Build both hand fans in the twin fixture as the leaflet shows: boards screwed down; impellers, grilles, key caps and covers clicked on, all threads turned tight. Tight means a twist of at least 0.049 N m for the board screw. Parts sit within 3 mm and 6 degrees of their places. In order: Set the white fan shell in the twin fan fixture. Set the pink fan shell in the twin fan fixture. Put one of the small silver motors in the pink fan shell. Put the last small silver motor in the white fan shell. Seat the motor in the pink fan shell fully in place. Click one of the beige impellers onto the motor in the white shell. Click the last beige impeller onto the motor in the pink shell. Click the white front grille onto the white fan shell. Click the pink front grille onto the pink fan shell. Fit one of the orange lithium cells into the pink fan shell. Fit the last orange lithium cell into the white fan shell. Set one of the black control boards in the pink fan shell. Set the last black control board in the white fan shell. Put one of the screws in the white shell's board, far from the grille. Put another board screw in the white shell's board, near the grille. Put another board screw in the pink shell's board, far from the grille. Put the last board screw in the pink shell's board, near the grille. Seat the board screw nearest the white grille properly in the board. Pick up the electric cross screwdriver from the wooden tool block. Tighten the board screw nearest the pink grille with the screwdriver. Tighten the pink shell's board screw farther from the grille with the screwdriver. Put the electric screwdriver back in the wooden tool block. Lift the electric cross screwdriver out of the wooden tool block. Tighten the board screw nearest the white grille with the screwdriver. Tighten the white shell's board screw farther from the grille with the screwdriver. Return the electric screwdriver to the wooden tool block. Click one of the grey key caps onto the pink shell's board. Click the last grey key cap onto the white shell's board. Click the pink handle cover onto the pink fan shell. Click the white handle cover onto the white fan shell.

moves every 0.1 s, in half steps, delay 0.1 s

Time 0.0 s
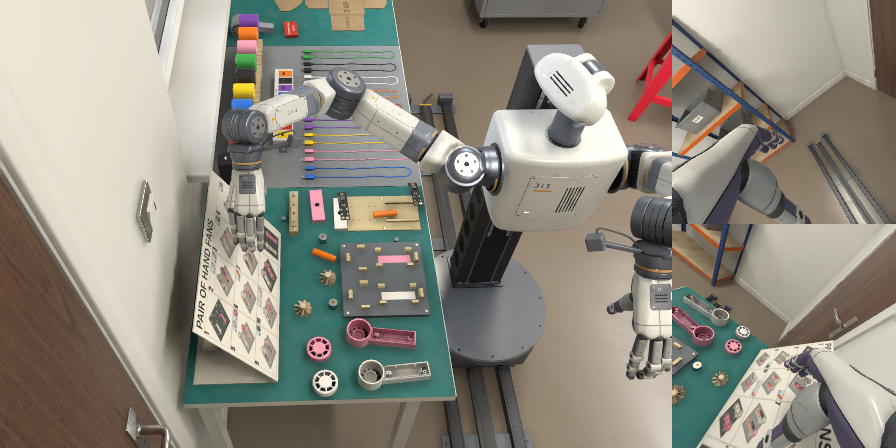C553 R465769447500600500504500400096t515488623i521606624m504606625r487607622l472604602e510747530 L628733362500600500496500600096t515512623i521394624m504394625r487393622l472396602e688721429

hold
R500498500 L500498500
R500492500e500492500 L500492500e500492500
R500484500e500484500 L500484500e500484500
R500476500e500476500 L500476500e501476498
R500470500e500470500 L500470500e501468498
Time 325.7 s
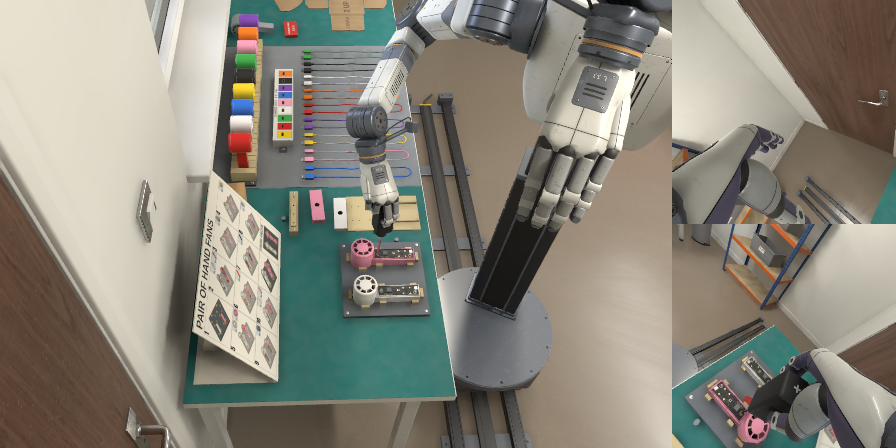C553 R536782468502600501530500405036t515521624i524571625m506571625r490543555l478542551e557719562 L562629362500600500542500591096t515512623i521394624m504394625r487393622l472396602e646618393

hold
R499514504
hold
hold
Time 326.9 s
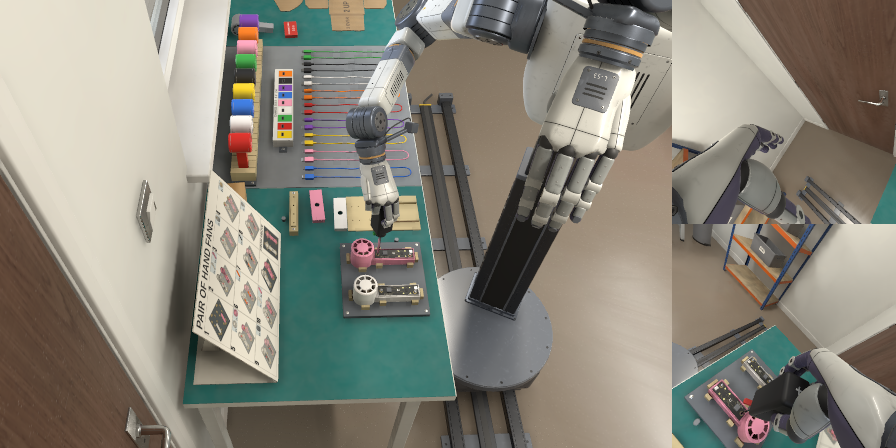C553 R536782468502600501530500405035t507520623i524568625m507572625r490544555l478542551e557719562 L562629362500600500542500591096t515512623i521394624m504394625r487393622l472396602e646618393

R497516503t519537488i497487496
hold
R497516503500504500500t520538488
Rt521538487m498482493
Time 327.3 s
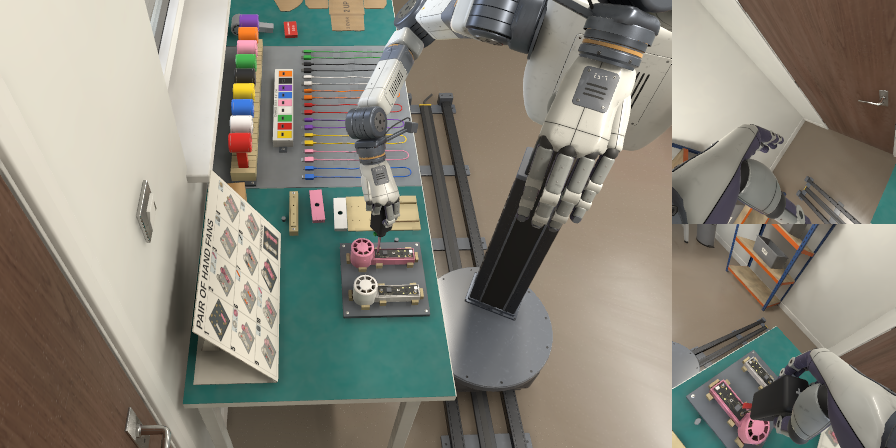C553 R536782468502600501532500405035t505519623i523567625m508572625r490544555l478542551e556719562 L562629362500600500542500591096t515512623i521394624m504394625r487393622l472396602e646618393

hold
R497514503t523538487
hold
Rt524538487
hold
R497500500500498500500
R499504502500492500500
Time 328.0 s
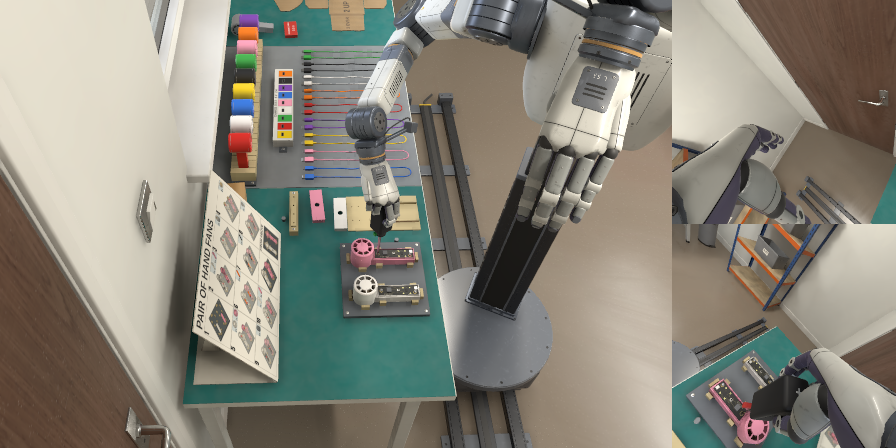C553 R536782468502600501533500405035t507519624i523567625m509572625r490544555l478542551e556719562 L562629362500600500542500591096t515512623i521394624m504394625r487393622l472396602e646618393

R499506502500482500500
R500504503501474498500i497485495m496481493
R500502503501470498500
R500500503500468497500
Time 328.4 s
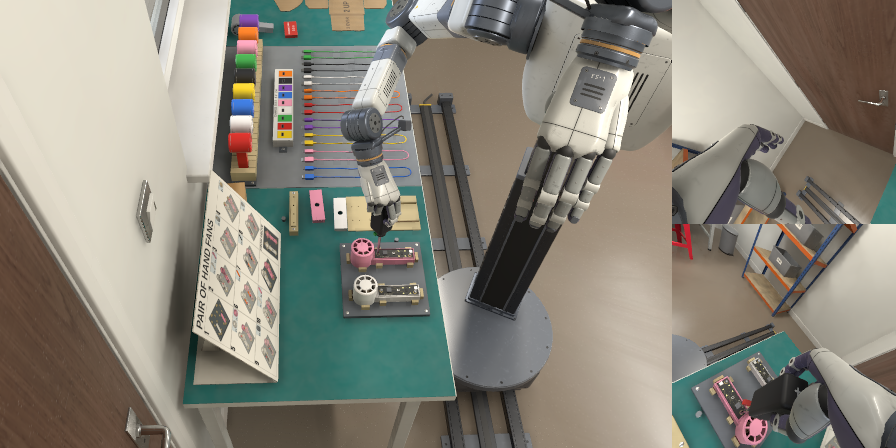C553 R536782468501600502546501411036t511519624i523568625m508572625r490544555l478542551e550717561 L562629361500600500542500591096t515512623i521394624m504394625r487393622l472396602e646618393

R502502501498468499500
R502502501500468500500t517539486m499483494
R502502501500468500500
R503502503500468500500t512538486m500485494
